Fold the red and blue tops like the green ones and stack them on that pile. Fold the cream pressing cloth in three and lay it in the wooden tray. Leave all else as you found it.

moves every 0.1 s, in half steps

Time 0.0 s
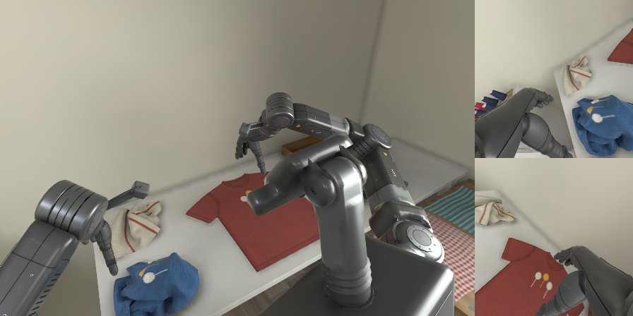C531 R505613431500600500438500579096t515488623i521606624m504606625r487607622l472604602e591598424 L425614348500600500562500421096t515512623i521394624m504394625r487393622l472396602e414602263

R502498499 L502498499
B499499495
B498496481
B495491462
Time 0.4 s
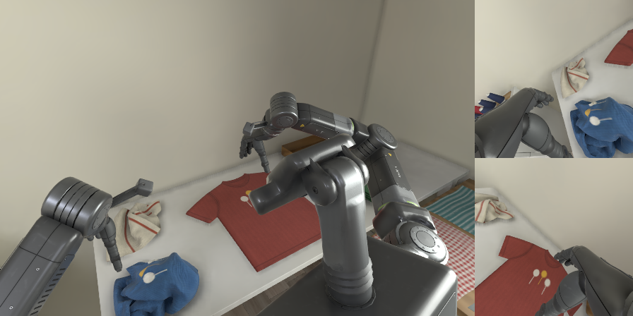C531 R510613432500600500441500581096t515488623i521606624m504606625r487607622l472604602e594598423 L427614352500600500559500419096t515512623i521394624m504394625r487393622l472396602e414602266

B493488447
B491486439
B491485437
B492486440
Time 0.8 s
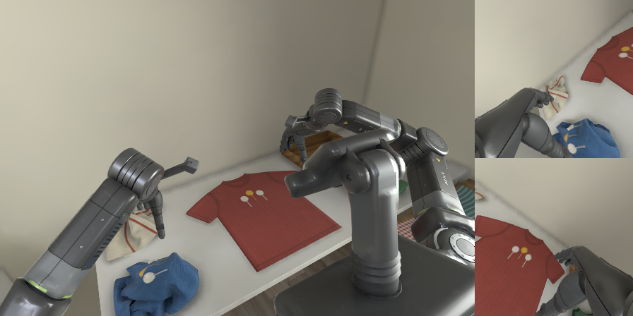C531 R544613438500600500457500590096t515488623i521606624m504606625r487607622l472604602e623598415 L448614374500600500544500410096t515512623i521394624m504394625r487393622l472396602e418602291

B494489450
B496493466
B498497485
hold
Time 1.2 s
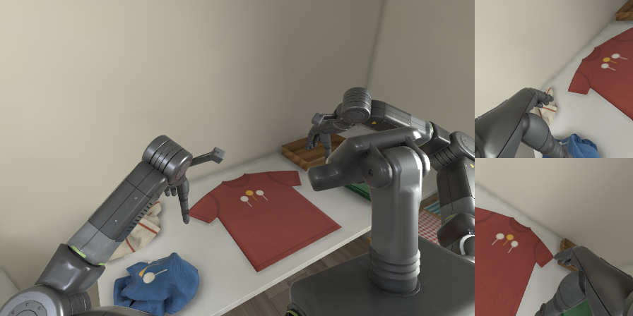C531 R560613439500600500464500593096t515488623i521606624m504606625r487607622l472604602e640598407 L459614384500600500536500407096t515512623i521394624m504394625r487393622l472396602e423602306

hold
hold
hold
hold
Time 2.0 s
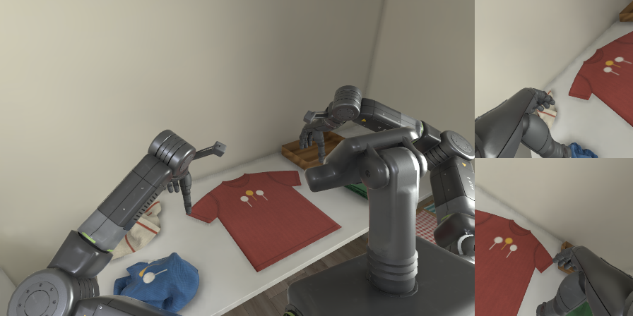C531 R556614444500600500463500593084t515497624i521596626m504597625r488597622l472597606e636598408 L459615391500600499537499407084t515503624i521404626m504403625r488403622l472403606e424601313

R475508550500496500500t500512500i500489500m500488500r500488500l501494503 L517506573500496500500t500488500i500511500m500512500r500512500l501506503
R473510551501496502500t500505500i500498500m500499500r500494500l500495502 L518510575501496502500t500495500i500502500m500502500r500506500l500506502
R471516556503496501500t501518500i500491500m500494500r500495500l500493502 L517516582501496502500t501482500i500509500m500506500r500505500l500507502
R467520561503496501500t500502500i500497500m500497500l500499500 L517520586503494501500t500498500i500503500m500503500l500501500e529498566
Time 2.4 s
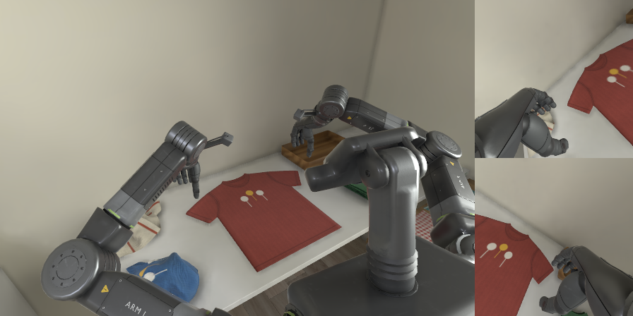C531 R550616455500600500461500592064t515509625i521587626m504589625r488587622l473587610e629600411 L462617406500600499539499408063t515491625i521413626m504412625r488413622l473413610e429601326

R465528562500494500500t500512499i500493500m500495500l500499499 L516526589502494499500t500488499i500507500m500505500l500500499e533498564
R465532562500494500500t499494500i500501500l499502499 L516530589502494499500t499506500i500499500m500501500l499498499
R467538561503494501500l500498500 L515536587503494501500l500502500
R469544560503494501500l500499500 L512544585501494502500l499497499
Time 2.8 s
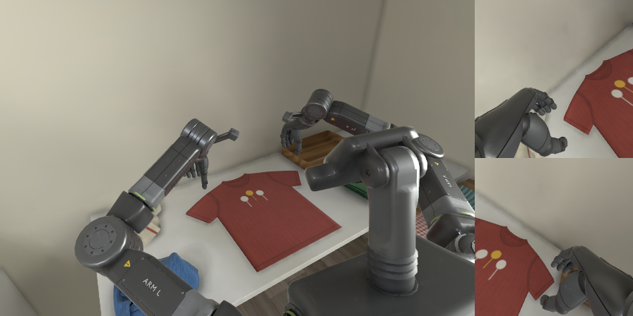C531 R543623467500600500457501590057t515512625i521583626m504584625r488585622l474583611e621602413 L465623424500600500543499410056t515488625i521417626m504416625r488415622l474417611e436601338

R468550558501494502500l499504498 L509548579501494502500
R471550555501494502500i500501500 L507550576503494501500i500499500
R472552549501494502500 L506552565503494501500
R475550543503494501500 L502550558502494499500
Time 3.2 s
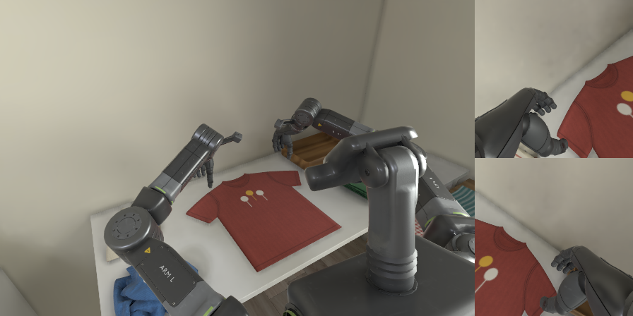C531 R537634480500600499453500588060t514509625i521584626m504584625r488585622l473583611e612607415 L467634441500600500547500412060t515491625i521416626m504416625r488415622l473417611e443605349

R477552537 L500550550e530518534
R481550533502498499500 L498550542500496500500
R484554529 L497552536
R486556524 L496558530
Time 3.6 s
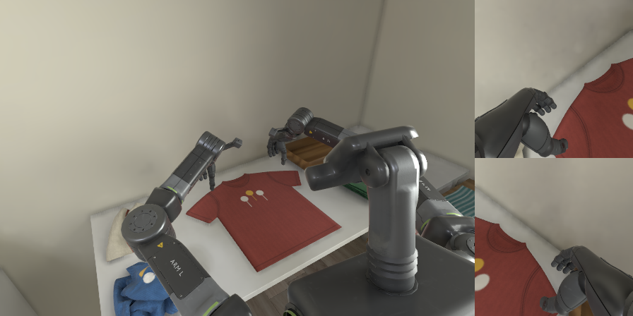C531 R533645487500600500451500587060t514509625i521584626m504584625r488585622l473583611e605611416 L466645449500600499549499413060t515491625i521416626m504416625r488415622l473417611e448609354

R487560518 L497560524503500501500
R490556515 L497556520
R492554511 L498552517
R494546510501500502500 L498548513
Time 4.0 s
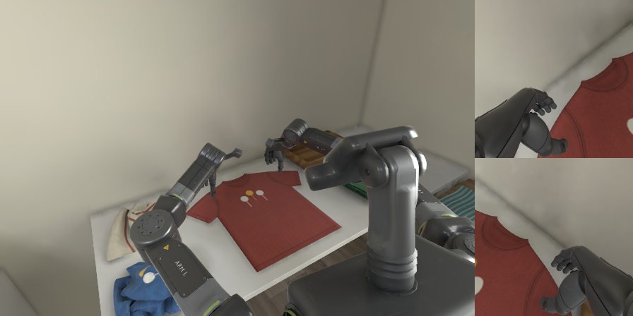C531 R531655490500600500451500587060t514509625i521584626m504584625r488585622l473583611e601616416 L465655453500600500549500413060t515491625i521416626m504416625r488415622l473417611e450615357

R497532506 L498532505
hold
L499498498
hold
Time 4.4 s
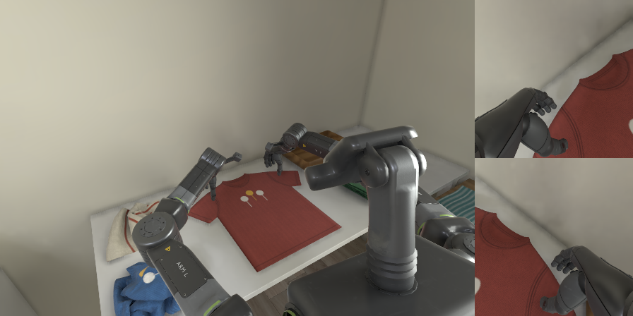C531 R530659491500600500451500587060t514509625i521584626m504584625r488585622l473583611e600618416 L465659454500600500549500413060t515491625i521416626m504416625r488415622l473417611e450617357

hold
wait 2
R502494495 L500494496
hold
hold
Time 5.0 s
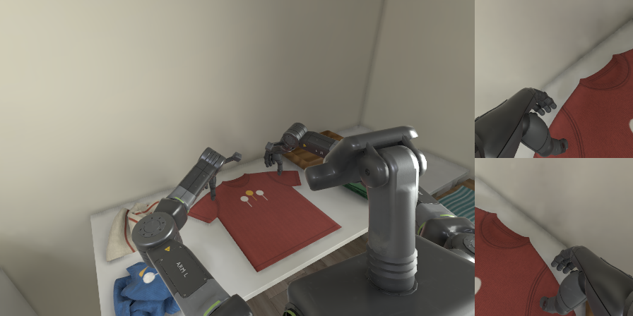C531 R530659491500600500451500587060t514509625i521584626m504584625r488585622l473583611e601618416 L465659454500600500549500413060t515491625i521416626m504416625r488415622l473417611e450617357

hold
hold
R499506494 L505506497
R496518488 L512518493
R497528486 L516528491
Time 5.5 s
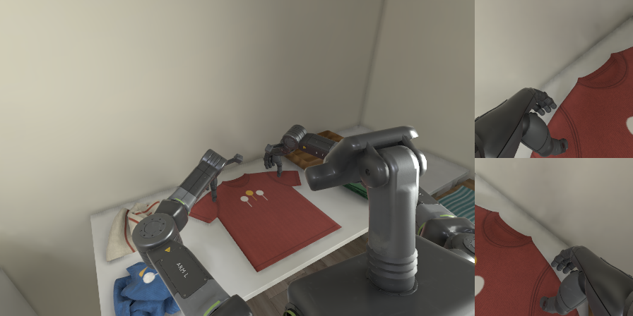C531 R530662489500600500451500587060t514509625i521584626m504584625r488585622l473583611e601619416 L466662453500600500549500413060t515491625i521416626m504416625r488415622l473417611e450618357

R498528488 L513530491
R500522491 L508522493
R501514493499498498500 L503512496
R500506496 L501506497
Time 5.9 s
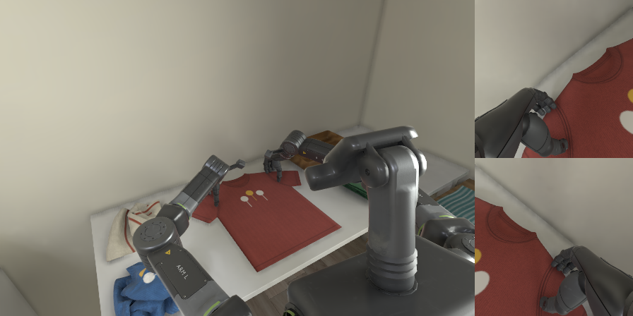C531 R530666488500600500451500587060t514509625i521584626m504584625r488585622l473583611e602621416 L467666453500600500549500413060t515491625i521416626m504416625r488415622l473417611e450621357

R501504497500500500500 L501504497
R501504497 L501504497
R501506497 L501504497
Rt501500500m500501500 L502506499
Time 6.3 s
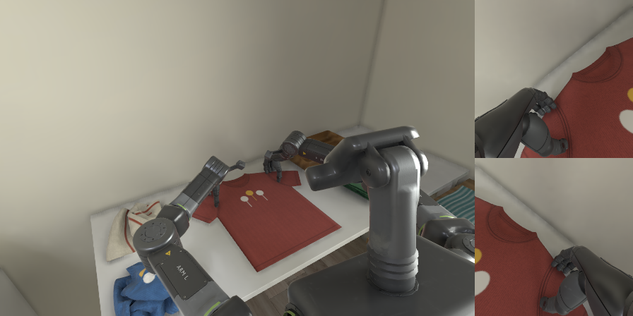C531 R530666488500600500451500587060t514509625i521584626m504584625r488585622l473583611e602622416 L468666453500600501549501413060t515491625i521415626m504415625r488415622l473417611e450621357

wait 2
Lt501500500
hold
Rt502500499i500500499 Lt501500499
hold
Rt501502500i500498500m500498501r500497500l499505498 Lt501498500i500502500m500503500r500503500l499495498
Rt500506500i500494500m500495500r500495500l499503498 L501504497t501494500i500504499m500505500r500505500l499497498
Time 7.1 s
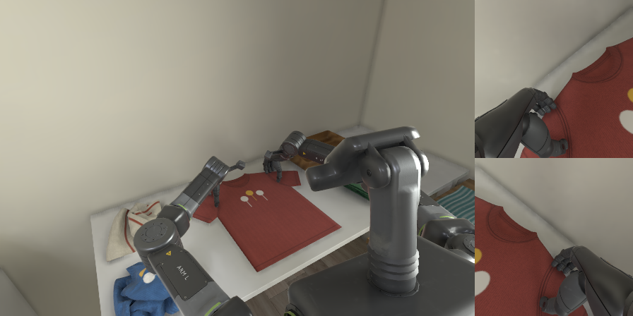C531 R529666488500600500451500587060t515509624i521584625m504584625r488584622l473583611e602622416 L468667453500600501549501413060t515491624i521416626m504416625r488416622l473417611e450621357

Rr500495500 Li500504500r500505500
Rt500506500i500495500m500495500r500495500 L501504497497500499500t500494500i500505500m500505500r500505500
Rt500505500i500495500m500496500r500495500 Lt500495500i500505500m500505500r500505500
Rt500505500m500496500r500495500l499503498 Lt500495500i500505500r500505500l499497498
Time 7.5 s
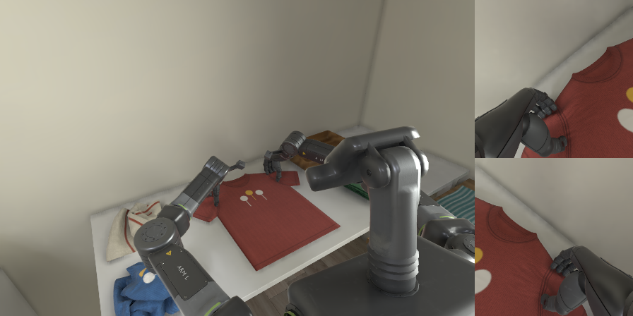C531 R529666488500600500451500587050t515514624i521578625m504578625r488578622l473583611e602622416 L468666453500600500549500413049t515486624i521420625m504422625r488422622l473417611e450621357

Ri500495500m500496500r500495500l499508498 Li500505500m500504500r500505500l499492498
Rt500504500i500496500m500496500r500495500 Lt500496500i500505500m500504500r500505500
Rt500504500i500496500m500496500r500495500 Lt500496500i500505500m500504500r500505500
R504504498t500504500i500496500m500496500r500495500 Li500505500m500504500r500505500
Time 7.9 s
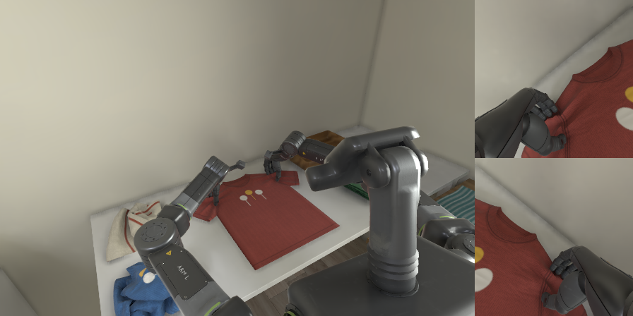C531 R529666488500600500451500587042t515517624i521573625m504573625r488571622l472590609e601622416 L468666453500600500549500413041t515482624i521425625m504427625r488428622l472410609e450621357

Rt500504500i500496500m500496500r500495500 Lt500496500i500505500m500504500r500505500
Rt500504500i500496500r500495500 Lt500496500i500504500m500504500r500505500
R502504499t500504500i500496500m500496500r500495500 Li500505500m500504500r500505500
Ri500496500r500495500 Lt500496500m500504500r500505500
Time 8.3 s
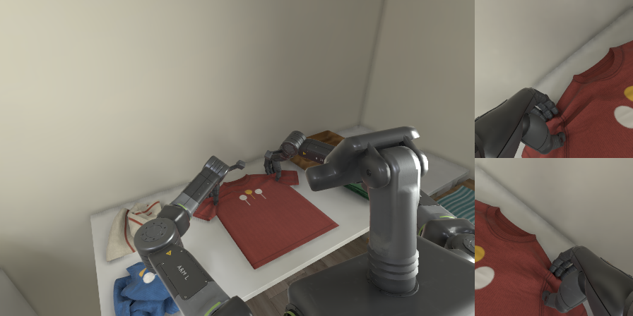C531 R529666488500600500451500587035t515519624i521569625m504569624r488565622l472591609e602622416 L468666453500600500549500413033t515479624i521430625m504431625r488434622l472409609e450621357

Rt500504500i500496500m500497501r500495500 Li500504500m500504500r500505500
Rt500504500i500496500m500497501r500495500 Lt500496500i500504500m500504500r500505500
Rt500504500i500496500m500496500r500494500 Lt500496500i500504500m500504500r500505500
Rt500504500i500496500m500495500r500494500 Lt500496500i500504500m500504500r500505500
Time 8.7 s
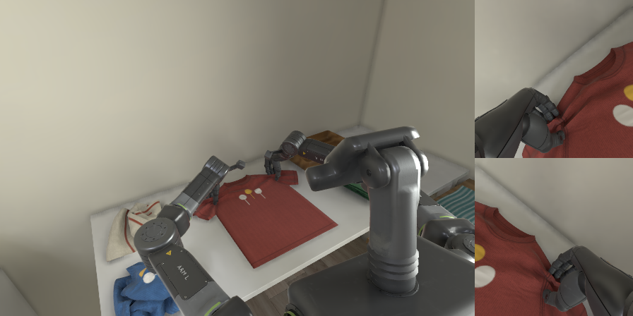C531 R529666488500600500451500587028t515522624i521565625m504565625r488559622l472591609e602622416 L468666453500600500549500413025t515476624i521435625m504436625r488440622l472409609e450621357

Rt500504500i500496500m500496500r500494500 Lt500496500i500505500m500504500r500505500
Rt500505500i500496500m500496500r500494500 L499504498t500496500m500504500r500505500
Rt500505500i500496500m500496500r500494499 Lt500496500i500505500m500504500r500506500
Rt500505500i500496500m500496500r500494499 Lt500496500i500505500m500504500r500506500
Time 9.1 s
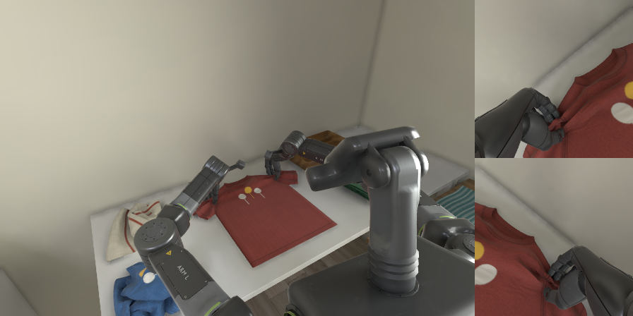C531 R529666488500600500451500587019t515526624i521560625m504559625r488552622l472591609e601622416 L468666453500600500549500413017t515473624i521439625m504441625r488447622l472409609e450621357

Rt500505500i500495500m500496500r500495500 Lt500495500i500505500m500504500r500506500
Rt500505500i500495500m500496500 Lt500495500i500505500m500504501
Rt500505500i500495500m500496500 Lt500495500i500505500m500504501r500503499
Rt500506500i500495500m500496500 Lt500495500i500505500m500505500
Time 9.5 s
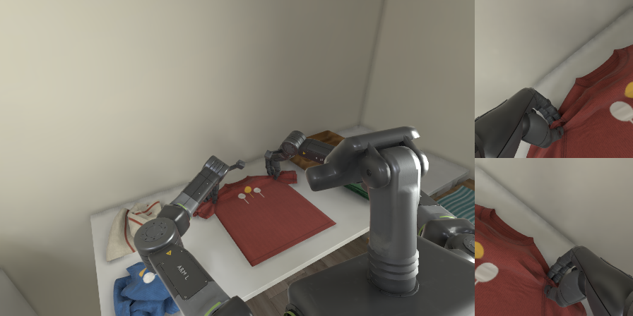C531 R529666488500600500451500587010t515530625i521555626m504554625r488547622l472591609e601622416 L468666453500600500549500413008t515469625i521445626m504446626r488452622l472409609e450621357

Rt500506500i500494500m500496501 L501506497t500494500i500506500m500505500
Rt500506499i500494499m500496500 Lt500493500i500506499m500505500
Rt500507500i500494499m500495500 Lt500494499i500506498m500505499
Rt500504499i500498499m500499499 L499506498t501483494i499510496m500505497l500501500
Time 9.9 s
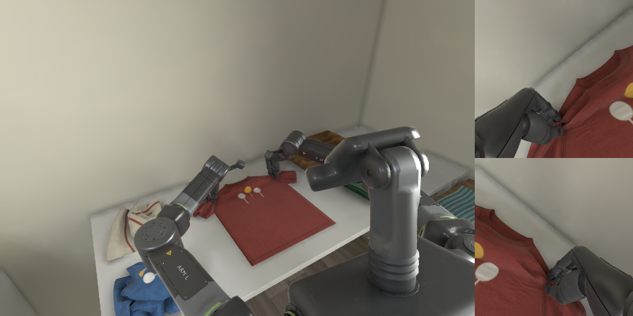C531 R529666488500600500451500587003t515533625i521551626m504551626r488547622l472591609e601622416 L468666453500600500549500413003t515467626i521448626m504450626r488453621l472409609e450621357

Rt502518494i499491496m500495497l500499500 Lt503469487i498517493m501509495
Rt504532486i498484492m501491495 L501504497t505459480i497522490m501511494l500502501
R502504499t505541480i497480490m501488494l500498501 Ll500503501
R502504499l500497501
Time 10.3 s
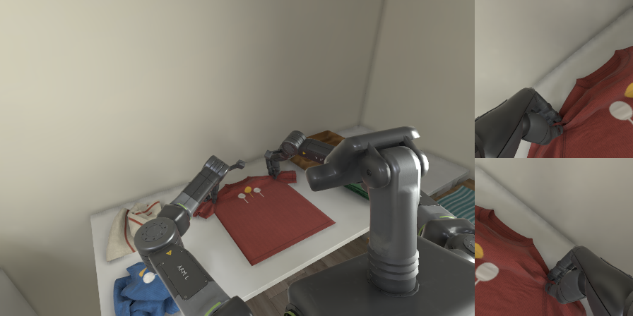C531 R529666488500600500451500587001t515534625i521549625m504551626r488547622l472589609e601622416 L468666453500600500549500413001t515466625i522450626m503451626r488453621l472411609e450621357

Lm502512494l500501500
Rl500499500 Lt505459480
Li497522489
Ll500501500
Rl500499500
R504506498
Ll500501500
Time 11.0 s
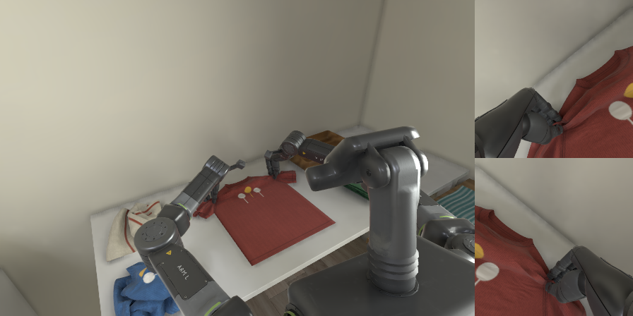C531 R529666488500600500451500587000t514535625i522550625m502551626r488547622l472586610e602622416 L468666453500600500549500413001t515466625i521449626m503451626r488453621l472414610e450621357

Rl500499500 L498506496
hold
hold
L499504498l500501500
Rl500499500
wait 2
L499506498
hold
R502504499
Rm503487494 L498504496
R502506499
hold
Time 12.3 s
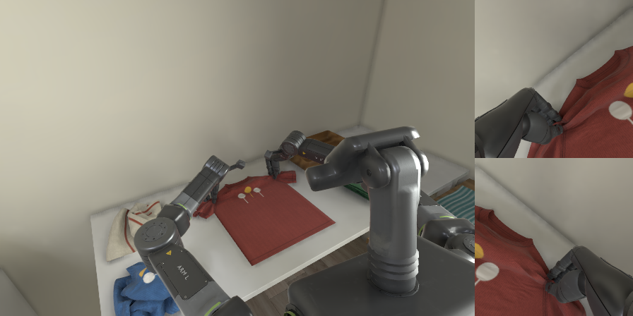C531 R529666488500600500451500587000t515534625i522549625m502550626r488547622l472584610e601622416 L468666453500600500549500413001t515466625i521449626m503451626r488453621l472416610e450621357

Ri496478489
R504506498
Rt505540480
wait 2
R504492498500500500500 L499492498501500502500
R504480498503500501500 L499478498504500503500
R502464499505500502500t505540480 L499464498505500502500
R501454497506500503500 L498452496506500503500
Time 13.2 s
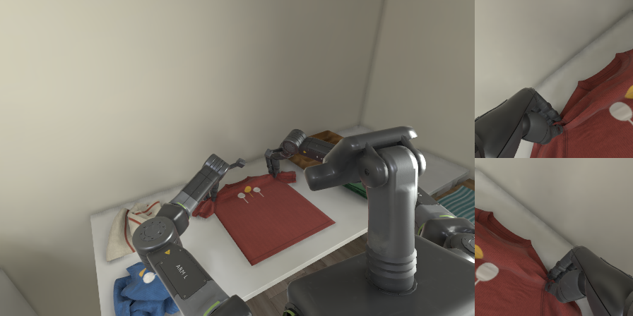C531 R529663489499600502451498587000t515535625i522549625m502550626r488547622l472584610e603620416 L468663453499600502549502413001t515466625i521449626m503451626r488453621l472416610e450620356

R501446497506500503500 L498446496506500503500
R501444497506500503500i496478489m504487494 L497442499506500503500
R500438500509500504500 L498440501507500505500
R499436498510500506500 L496436502510500506500
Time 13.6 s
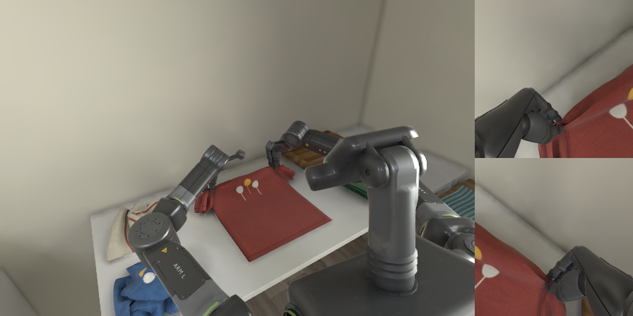C531 R529654489497600505451494587000t515535625i522550625m502549626r488547622l472584610e605616416 L467654453497600505549506413001t515466625i521449626m503450626r488453621l472416610e449616356

R497432499511500508500 L496432502511500508500
R496434500511500508500 L496432502512500505500m503513493e499470498
R495436503510500506500 L495436503512500505500
R496442502510500506500 L495442503510500506500
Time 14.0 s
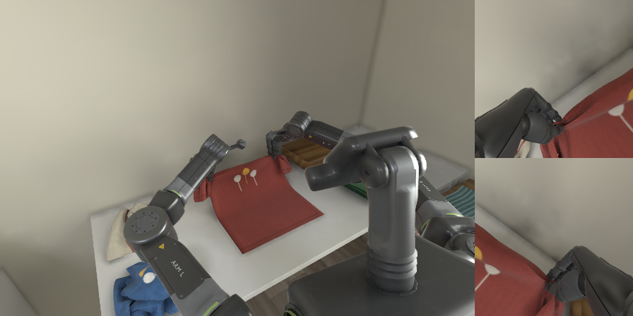C531 R528640489492599513452485586000t515535625i522550625m502549627r488547622l472584610e607612416 L466640454493599514548516414001t514465625i521449626m502451626r488453621l472416610e448610355

R495446503509500504500 L495448503508500507500
R496452502509500504500 L495452503507500505500
R496458502507500505500 L495458503507500505500
R496464502506500503500 L496464502506500503500
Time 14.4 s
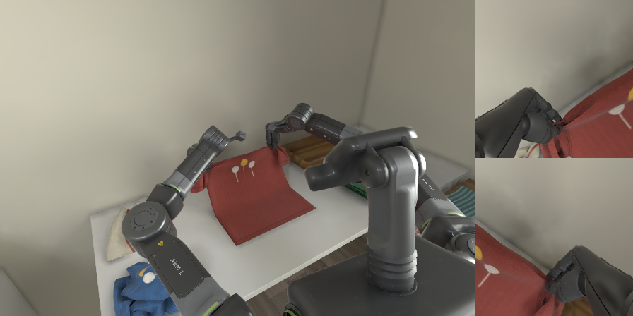C531 R527631491489598519452478585000t515535625i522550625m502549627r488547622l472584610e607608416 L465631456489598519548522415001t514465625i521449626m502451626r488453621l472416610e448607355

R498478501 L498476501
L499490498503500501500
hold
hold
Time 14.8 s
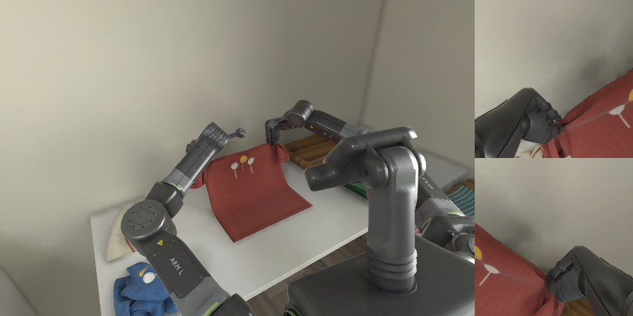C531 R527628491489597521452477585000t515535625i522550625m502549627r488547622l472584610e606607415 L464628456488597521547524415001t514465625i521449626m502451626r488453621l472416610e448606355

hold
hold
hold
R501498497
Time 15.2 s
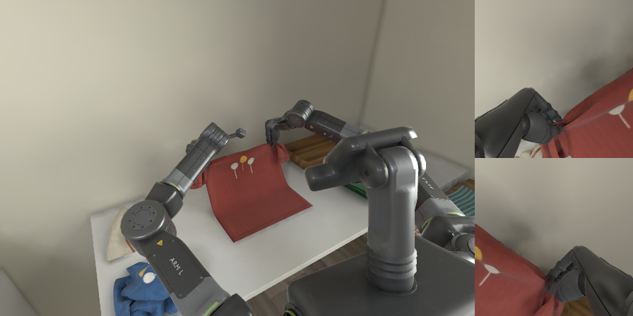C531 R527628491489597521452477585000t515535625i522550625m502549627r488547622l472584610e606607415 L464628456488597521547524415001t514465625i521449626m502451626r488453621l472416610e448606355

hold
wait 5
R497484499504500503500 L498484501503500501500
R494470501507500505500 L495470503506500503500
R491456505510500506500 L491458505509500504500
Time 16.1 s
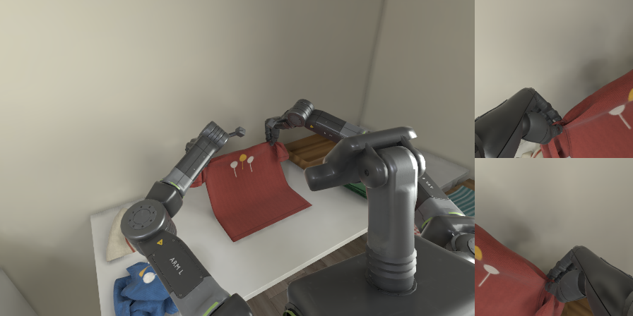C531 R526626491487597523453474584000t515535625i522550625m502549627r488547622l472584610e606606415 L464626457487597523547526416001t514465625i521449626m502451627r488453621l472416610e449605355

R491454505510500506500 L491454505510500506500e504480500
R489450506512500505500 L490450507510500506500
R489444506513500507500 L491446509513500507500
R489438508513500507500 L490440510513500507500
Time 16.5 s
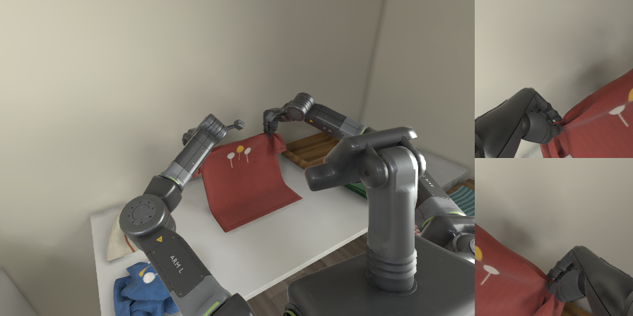C531 R524616493484594530454466582000t515535625i522550626m502549627r488547622l472584610e605603415 L462617459483594529546534418000t514465625i521449626m501450627r488453621l472416610e449601354

R487434509514500508500 L487434509514500508500
R485428510516500509500 L485428510515500508500
R487426509516500509500 L486426512516500509500
R488424511516500509500 L486424512516500509500e514474504
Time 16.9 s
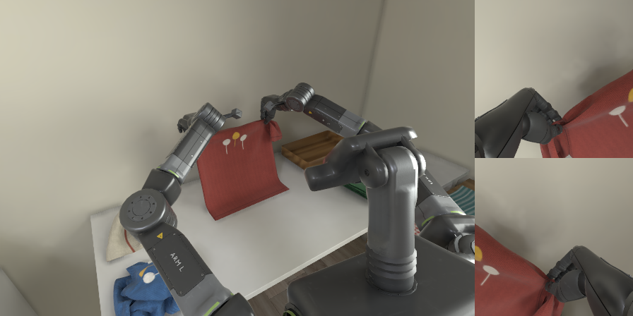C531 R521603496478590539456456578000t515536625i522550626m502549627r488547622l472584610e602599414 L459603462479590538544544422000t514465625i521449626m501450627r488453621l472416610e450597354

R488424511514500508500 L488424511514500508500e517468502
R486426512513500507500 L485426510513500507500
R488426511513500507500 L488428511513500507500
R489436508513500507500 L490436510513500507500
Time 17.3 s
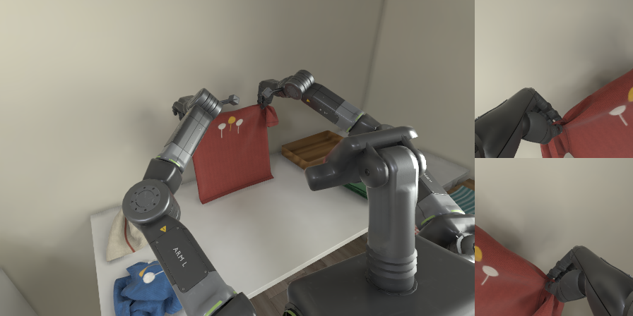C531 R518589499474585546459447574000t515536625i522550626m502549627r488547622l472584610e596593411 L456589465474585546541553426000t514465625i521449626m501450627r488453621l472416610e454591355

R490442507510500506500 L490442510510500506500
R493448508509500504500 L490446507509500504500
R494450506509500504500 L494450506509500504500
R495456503509500504500 L493456504509500504500
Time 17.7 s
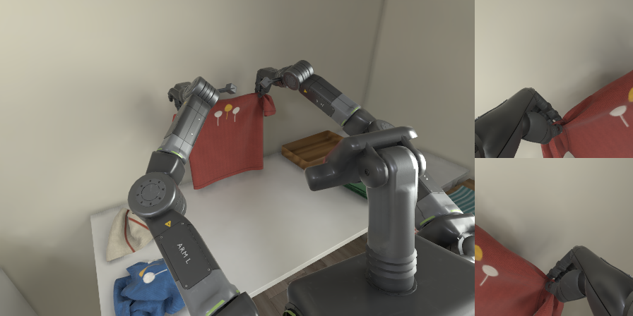C531 R516578502471581551460441571000t515536625i522550626m502549627r488547622l472584610e589588409 L454579467472581551540558429000t514465625i521449626m501450627r488453621l472416610e457588356

R495460503507500505500 L496462505507500505500
R498476501 L496474502
hold
hold
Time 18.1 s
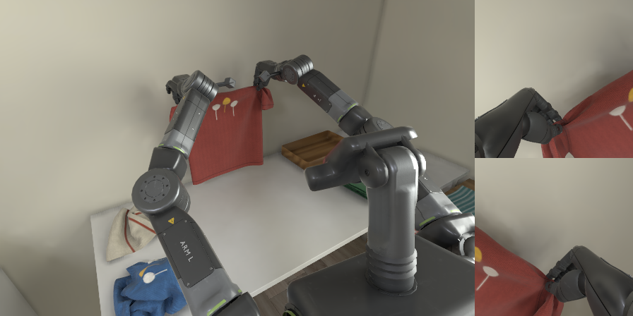C531 R515573502469579554462438569000t515536625i522550626m502549627r488547622l472584610e585586407 L453574468470579553538561431000t514465625i521449626m501450627r488453621l472416610e459586356

hold
hold
hold
R504498495
